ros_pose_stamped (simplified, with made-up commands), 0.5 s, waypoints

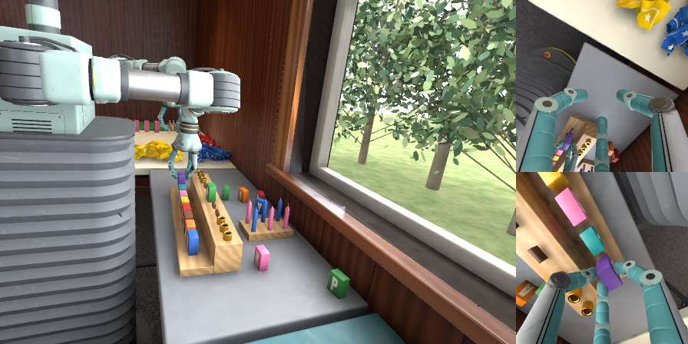R 374 99 95, -4 0 -100, -46 89 2, 21, tips 0 -13 146, 25 13 148, -11 8 147. L 365 398 203, 0 0 -100, 54 84 0, 49, tips 0 33 146, 28 -17 147, -28 -17 147. Base. Camera 230 -884 427, 37 88 -29, 93 -36 11
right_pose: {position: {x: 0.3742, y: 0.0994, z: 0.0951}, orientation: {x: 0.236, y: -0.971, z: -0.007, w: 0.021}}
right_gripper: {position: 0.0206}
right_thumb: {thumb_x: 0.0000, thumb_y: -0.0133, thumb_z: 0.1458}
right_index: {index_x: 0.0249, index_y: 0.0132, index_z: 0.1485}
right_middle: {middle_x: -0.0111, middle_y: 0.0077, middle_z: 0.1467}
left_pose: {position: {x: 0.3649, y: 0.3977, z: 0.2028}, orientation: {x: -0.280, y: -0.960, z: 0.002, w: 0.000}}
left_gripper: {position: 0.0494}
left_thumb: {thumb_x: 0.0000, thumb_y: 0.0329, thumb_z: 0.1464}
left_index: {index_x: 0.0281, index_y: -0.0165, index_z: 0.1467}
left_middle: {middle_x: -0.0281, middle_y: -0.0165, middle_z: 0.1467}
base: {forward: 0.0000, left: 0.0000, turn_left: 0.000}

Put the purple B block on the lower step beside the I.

right_pose: {position: {x: 0.3735, y: 0.1001, z: 0.0885}, orientation: {x: 0.232, y: -0.972, z: -0.008, w: 0.016}}
right_gripper: {position: 0.0061}
right_thumb: {thumb_x: 0.0000, thumb_y: -0.0127, thumb_z: 0.1455}
right_index: {index_x: 0.0186, index_y: 0.0102, index_z: 0.1464}
right_middle: {middle_x: -0.0083, middle_y: 0.0084, middle_z: 0.1460}
left_pose: {position: {x: 0.3647, y: 0.3981, z: 0.2027}, orientation: {x: -0.280, y: -0.960, z: 0.002, w: 0.000}}
left_gripper: {position: 0.0500}
left_thumb: {thumb_x: 0.0000, thumb_y: 0.0331, thumb_z: 0.1465}
left_index: {index_x: 0.0282, index_y: -0.0166, index_z: 0.1467}
left_middle: {middle_x: -0.0282, middle_y: -0.0166, middle_z: 0.1467}
base: {forward: 0.0001, left: 0.0000, turn_left: 0.000}
